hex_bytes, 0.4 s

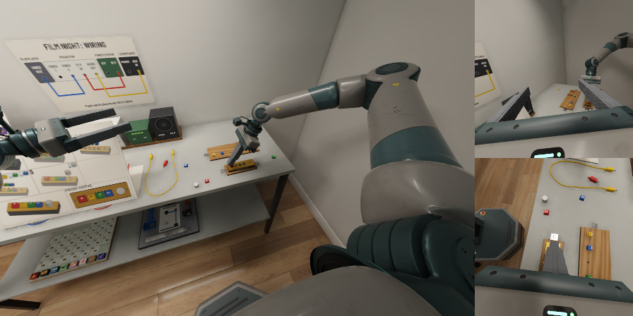R -29 501 495, -48 87 -14, -29 0 96, 0. L -367 249 434, 68 7 73, 73 -3 -68, 128. Camera 548, 0 69 72, 100 0 0

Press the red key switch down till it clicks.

7EE7FF820800800800FF38008007FF800800800000
